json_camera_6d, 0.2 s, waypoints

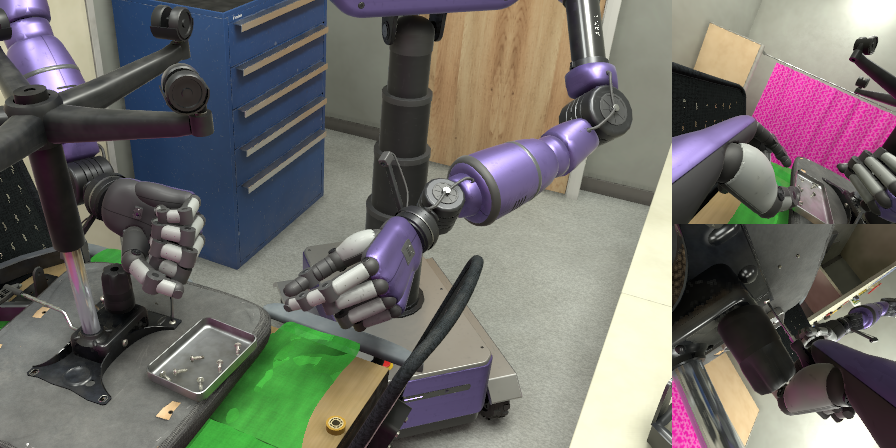R -277 80 1174, 21 35 -91, 93 22 30, 0, tips 61 114 179, 36 73 111, 9 68 113, -17 66 102, -39 65 96. L -64 125 1270, -90 43 4, -13 -35 93, 24, tips 26 -47 218, 36 -117 220, 4 -76 130, -17 -70 115, -37 -68 104. Camera 1605, 2 -86 -52
{"right": {"position": [-0.277, 0.080, 1.174], "rotation": [-0.307, 0.910, 0.279, 0.928, 0.221, 0.299], "gripper": 0.000, "thumb": [0.061, 0.114, 0.179], "index": [0.036, 0.073, 0.111], "middle": [0.009, 0.068, 0.113], "ring": [-0.017, 0.066, 0.102], "little": [-0.039, 0.065, 0.096]}, "left": {"position": [-0.064, 0.125, 1.270], "rotation": [-0.410, -0.834, -0.369, -0.128, -0.347, 0.929], "gripper": 0.024, "thumb": [0.026, -0.047, 0.218], "index": [0.036, -0.117, 0.220], "middle": [0.004, -0.076, 0.130], "ring": [-0.017, -0.070, 0.115], "little": [-0.037, -0.068, 0.104]}}

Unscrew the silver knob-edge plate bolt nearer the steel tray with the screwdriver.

{"right": {"position": [-0.288, 0.086, 1.170], "rotation": [-0.369, 0.919, 0.136, 0.884, 0.302, 0.356], "gripper": 0.000, "thumb": [0.061, 0.115, 0.178], "index": [0.037, 0.072, 0.108], "middle": [0.008, 0.080, 0.107], "ring": [-0.017, 0.066, 0.102], "little": [-0.038, 0.066, 0.095]}, "left": {"position": [-0.065, 0.127, 1.270], "rotation": [-0.411, -0.833, -0.369, -0.128, -0.349, 0.929], "gripper": 0.024, "thumb": [0.026, -0.047, 0.218], "index": [0.034, -0.117, 0.220], "middle": [0.003, -0.077, 0.130], "ring": [-0.017, -0.070, 0.115], "little": [-0.037, -0.068, 0.104]}}
